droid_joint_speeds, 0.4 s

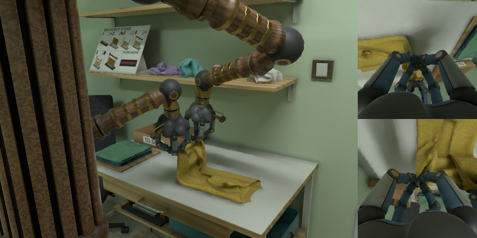R joints 30 69 -112 96 63 -58 -60, 632 16 148, 10 23 -97, -71 70 9, 9, tips 0 -15 174, 12 1 173, 1 14 174, -12 -1 173. L joints -19 -3 -23 116 -21 -109 -11, 463 16 148, 26 20 -94, -70 71 -4, 8, tips 0 14 174, 10 3 173, 0 -14 174, -14 0 174. Torso joints 522. Base. Camera -436 -726 617, 75 59 -28, 61 -79 -4

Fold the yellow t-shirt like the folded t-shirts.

[0.29, 0.02, -0.07, 0.12, 0.04, 0.17, -0.18, 1.00, 0.000, 0.000, 0.000, 0.000, 0.000, 0.000, 0.000, 0.000, 0.000, 0.000, 0.000, 0.000, -0.14, 0.18, -0.14, -0.19, -0.08, -0.09, 0.24, 1.00, 0.000, 0.000, 0.000, 0.000, 0.000, 0.000, 0.000, 0.000, 0.000, 0.000, 0.000, 0.000, 0.001, 0.000, 0.000, 0.000]
